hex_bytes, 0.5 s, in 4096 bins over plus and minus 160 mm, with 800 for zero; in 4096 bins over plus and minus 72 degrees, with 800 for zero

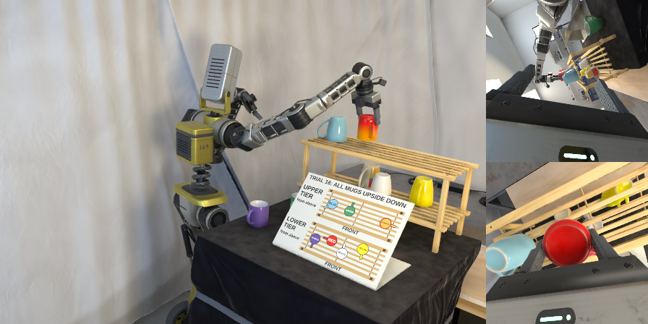R 520 376 1890, 28 94 20, 57 0 -82, 76. L 71 421 2306, 38 20 -90, 47 80 37, 110. Base. Camera 784, 1 29 96, 100 -3 0

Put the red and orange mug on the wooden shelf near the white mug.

7F08087FA80080080066A800800800800800800000800800701
